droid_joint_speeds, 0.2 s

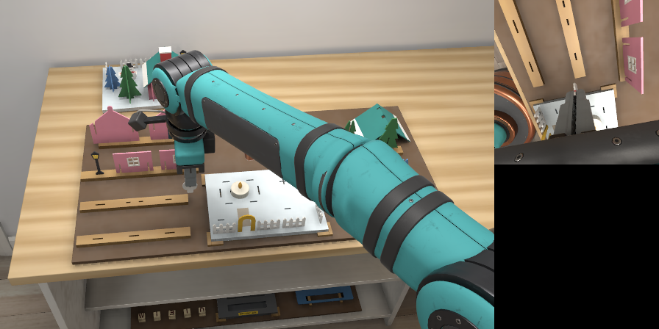R joints -47 9 96 0 74 118, 532 500 87, 0 1 -100, 95 31 0, 2. Camera -108 299 841, 67 10 -73, 18 -98 3

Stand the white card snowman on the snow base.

[0.27, -0.23, 0.28, 0.00, -0.04, -0.27, 1.00]
